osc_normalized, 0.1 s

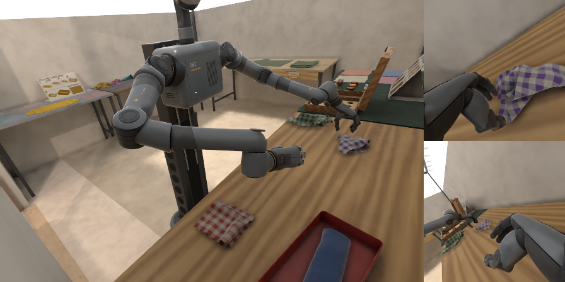R 525 -67 964, -39 82 -42, 90 44 0, 36, tips 17 20 123, 26 73 124, 6 73 124, -15 73 121. L 641 445 852, 2 -1 -100, -97 -22 -2, 47, tips 16 -15 124, 26 -79 125, 6 -78 125, -15 -77 121. Base. Camera 749 -716 1379, -58 66 -47, 78 61 -11

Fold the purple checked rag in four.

[0.000, 0.000, 0.000, 0.000, 0.000, 0.000, 0.24, 0.000, 0.000, 0.000, 0.000, 0.000, 0.000, 0.000, 0.000, 0.000, 0.000, 0.000, 0.000, -0.019, -0.004, -0.002, 0.001, 0.013, 0.063, 0.01, 0.000, 0.000, 0.000, 0.000, 0.000, 0.000, 0.000, 0.000, 0.000, 0.000, 0.000, 0.000, 0.000, 0.000, 0.000]
